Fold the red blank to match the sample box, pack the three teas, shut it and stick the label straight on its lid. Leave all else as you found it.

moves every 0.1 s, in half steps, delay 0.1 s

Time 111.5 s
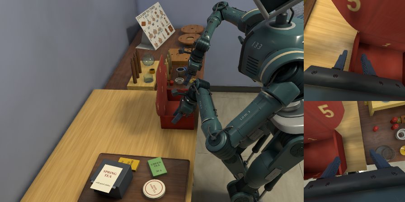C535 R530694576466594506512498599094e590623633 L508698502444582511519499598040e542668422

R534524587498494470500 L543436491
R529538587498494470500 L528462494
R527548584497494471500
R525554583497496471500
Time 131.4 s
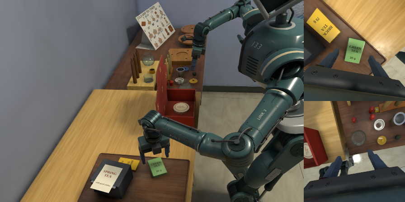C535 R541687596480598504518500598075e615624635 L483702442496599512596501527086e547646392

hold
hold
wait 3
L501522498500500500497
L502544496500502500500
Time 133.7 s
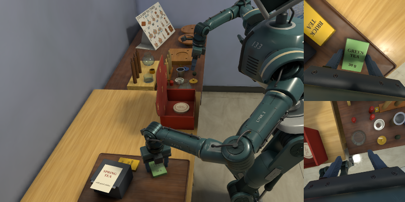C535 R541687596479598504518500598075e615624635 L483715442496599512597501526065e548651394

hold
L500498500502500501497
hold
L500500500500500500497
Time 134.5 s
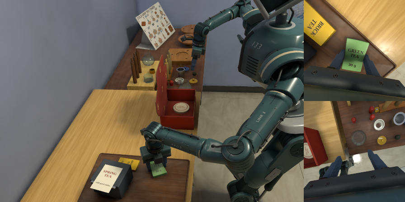C535 R541687596479598504518500598075e615624635 L483715442496599513597501526053e549651394

hold
L500500500500500500497
hold
hold
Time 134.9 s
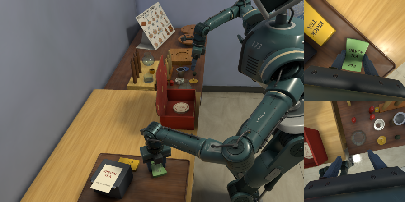C535 R541687596480598504518500598075e615624635 L483715442496599513597501526048e549651394

hold
L501462498
L501426498
L500406500
L503410504500498500500e492462489
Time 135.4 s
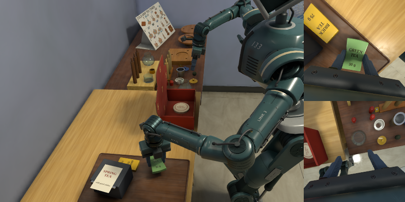C535 R541687596480598504518500598075e615624635 L483703442496599513597501526048e548647392

L510416512500488500500
L519430528498474499500
L536460552500454500500
L548490572501438498500
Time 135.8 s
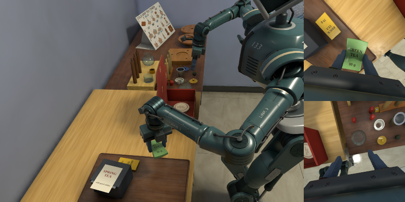C535 R541687596480598504518500598075e615624635 L488688448493599511590501544048e547642391

L554508591501430498500
L557508604501430498500
L553506615501438498500
L547502623501448498500
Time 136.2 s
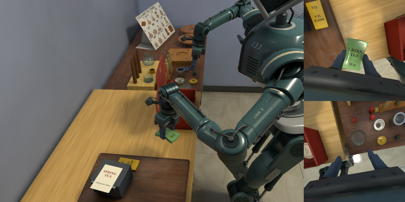C535 R541687596480598504518500598075e615624635 L498689466489599508563501578048e544646396

L540502627501458498500
L538502623500466500500
L522500579500480500500
Le492498520
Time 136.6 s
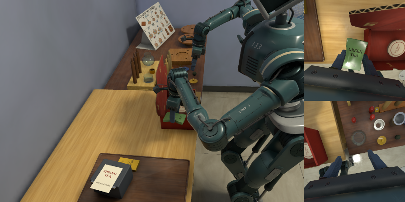C535 R541687596480598504518500598075e615624635 L507690493488599504538501593048e534652419

L500500500503498499500
L499500497
hold
L500500500
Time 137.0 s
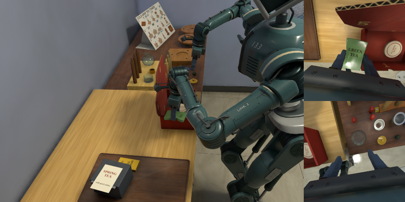C535 R541687596480598504518500598075e615624635 L507690493488599505537500593048e534652419

L501500503
L510500537500490500500
L522498588498478499500
L530506612498474499500
L529522605498476499500
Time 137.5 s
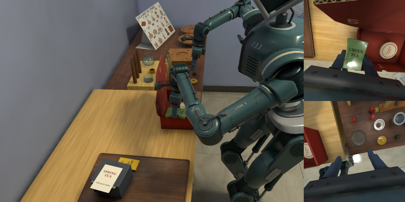C535 R541687595480598504518500598075e615624635 L509690501488599504530500595048e532653427

L520522566500484500500
L507510526
L500502504502498501500
hold
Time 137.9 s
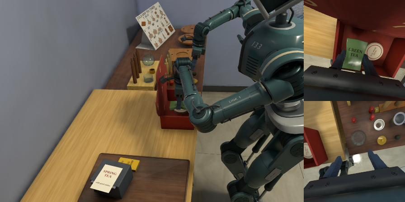C535 R541687596480598504518500598075e615624635 L513693516488599502518501598048e531655442

hold
L501526498
L504554497
L502572496
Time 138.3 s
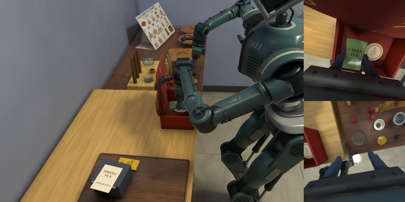C535 R541687596479598504518500598075e615624635 L513697516488599502518500598048e532658441

L500572500
L500564500e511518497
L500554500
L500540500
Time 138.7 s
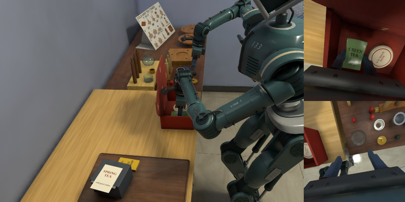C535 R541687596479598504518500598075e615623635 L513711516487599502518500598048e535662441

L500528500501500498517
L500514500
hold
hold
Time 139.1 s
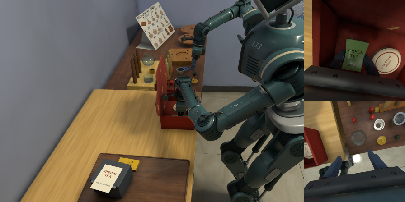C535 R541687596480598504518500598075e615623635 L513716516488599502518500598063e536664441

hold
hold
L500456500
L500410500
L498388499
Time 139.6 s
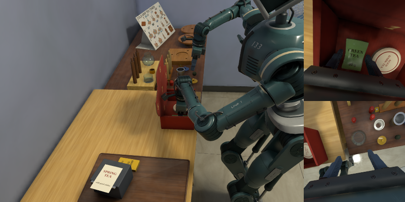C535 R541687596480598504518500598075e615623635 L513710516488599502518500598065e534661441

L497398489500498500540e474452498
L486422452500486500540e476444460
L474452412498472499540e485444420
L466478383498464499535e501458397
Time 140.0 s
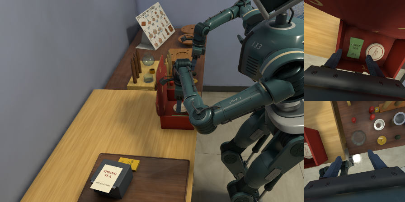C535 R541687596479598504518500598075e615624635 L511691510488599502511500599079e529650433

L464494373500460500500e518478392
L463500371500458500500e530492398
L459500371498456499500e534490407
L443500380496450503500
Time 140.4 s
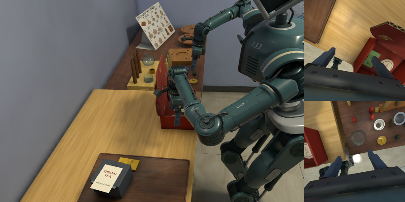C535 R541687596480598504518500598075e615624635 L504689483488599498481500598110e535646410

L424500395495442504500
L403498418492434507500
L390496443489430508500
L382494466488430510500
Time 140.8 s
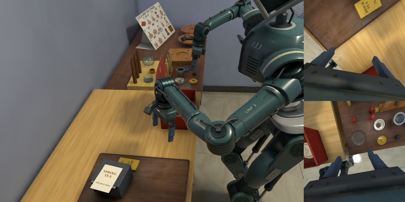C535 R541687595479598504518500598075e615624635 L486688462487599489441502580110e535644408

L383496478487432511500
L396504484487440511500
L408514486490448511500
L424532485492458507500
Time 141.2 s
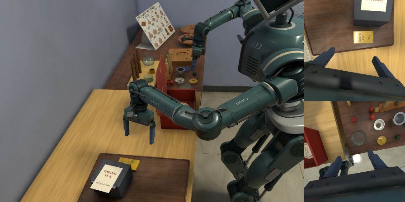C535 R541687596479598504518500598075e615624635 L463689457490596475410502544110e528641426

L453564482495476506500
L479576484497492505500
L493550492
L497514501500500500500
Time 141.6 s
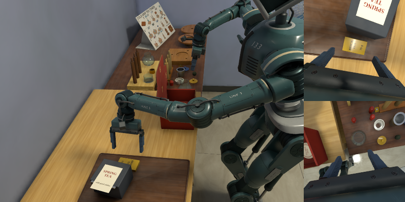C535 R541687595480598504518500598075e615624635 L455701453491595471404500529110e527644435

hold
hold
hold
L499524493500502500500
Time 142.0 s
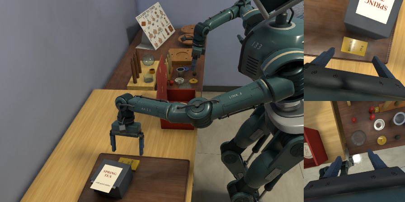C535 R541687596480598504518500598075e615624635 L455701453491595471404500529110e527643435

L500546487500504500500
L499556484
L497550485
L497540489
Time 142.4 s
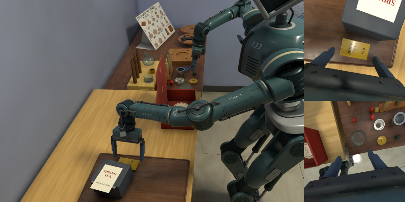C535 R541687595480598504518500598075e615624635 L454710450491595471405500530110e528647437

L497524492
L499512497
hold
hold
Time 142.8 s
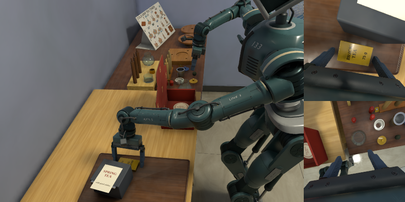C535 R541687596479598504518500598075e615624635 L454714449491595471405500531110e528648438

L500504500500500500488
hold
hold
hold
hold
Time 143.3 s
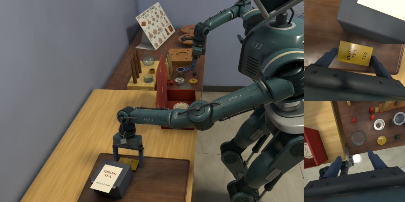C535 R541687596479598504518500598075e615624635 L454714449491595471405500531098e528648438

hold
L500502500
L500500500500500500497
L500500500500500500496
L500500500500500500497
hold
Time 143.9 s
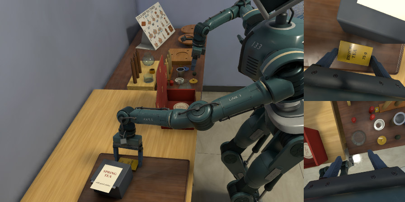C535 R541687596480598504518500598075e615624635 L454714449491595471405500531092e528648438

L500500500500500500497
hold
L500500500500500500497
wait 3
L504464509
